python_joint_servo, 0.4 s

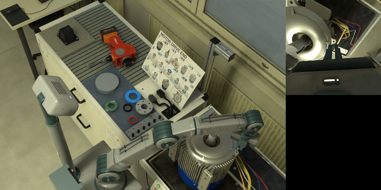R joints 36 35 3 52 -2 94 -61, 552 -334 393, 0 0 -100, 47 -88 0, 9. Torso joints 597. Base. Camera -273 -620 1798, 38 45 -81, 78 -63 2
arm.servo_j([0.624, 0.610, 0.057, 0.900, -0.030, 1.636, -1.066])
arm.gripper.move(0.009)
torso.move(0.597)
base.move(0.000, 0.000, 0.000)

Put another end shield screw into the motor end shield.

arm.servo_j([0.625, 0.607, 0.056, 0.921, -0.032, 1.617, -1.067])
arm.gripper.move(0.000)
